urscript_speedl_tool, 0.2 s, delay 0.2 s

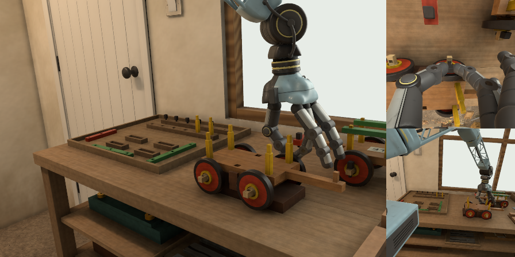R 208 274 774, 6 100 -6, 71 -8 -70, 5, tips 0 -16 175, 30 95 176, 0 13 178, -30 95 176. Camera 1181, -2 26 97, 100 6 0

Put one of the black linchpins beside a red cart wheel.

speedl(in_tool([0.001, -0.002, 0.021, 0.00, 0.00, 0.00]), a=5)
rq_move(255)
set_thumb([0.000, 0.000, 0.000])
set_index([0.000, 0.000, 0.000])
set_middle([0.000, 0.000, 0.000])
set_ring([0.000, 0.000, 0.000])
